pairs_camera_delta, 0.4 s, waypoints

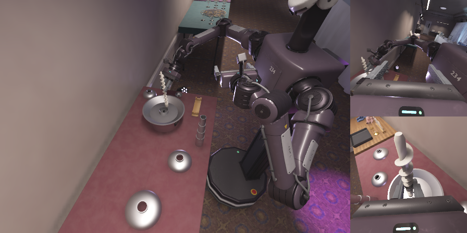R -69 -169 1060, -47 88 12, -72 -46 52, 23. L 219 -188 669, 6 -60 80, 99 -6 -12, 110. Base. Camera 984, -2 -66 -75

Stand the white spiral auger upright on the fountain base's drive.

R: position x=-12 y=+19 z=+13 rotation rx=+1.4 ry=-6.3 rz=-0.4 grip=-23 | L: position x=+0 y=+0 z=+0 rotation rx=+0.0 ry=+0.0 rz=+0.1 | base forward=+0 left=+1 turn_left=+0.0
